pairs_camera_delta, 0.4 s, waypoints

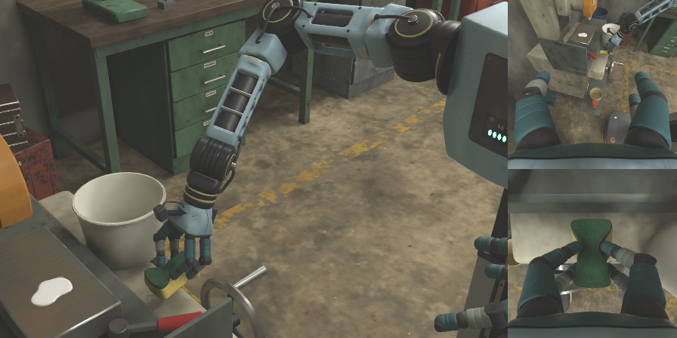R -147 184 1120, -33 92 22, -68 -39 62, 24, tips 19 -21 129, 19 19 129, -19 23 130, -19 -24 130. L 228 130 616, -73 14 67, 54 -48 69, 112, tips 19 66 131, 19 -66 131, -19 -66 131, -19 66 131. Camera 819, 1 -85 -53

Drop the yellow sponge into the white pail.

R: position x=-30 y=-76 z=-57 rotation rx=+0.0 ry=+0.0 rz=-0.2 grip=-8 thumb thumb_x=+0 thumb_y=+0 thumb_z=+1 index index_x=+0 index_y=+1 index_z=+2 middle middle_x=+0 middle_y=-2 middle_z=+0 ring ring_x=+0 ring_y=+2 ring_z=+0 | L: position x=+1 y=+0 z=+0 rotation rx=+0.0 ry=-0.1 rz=+0.0
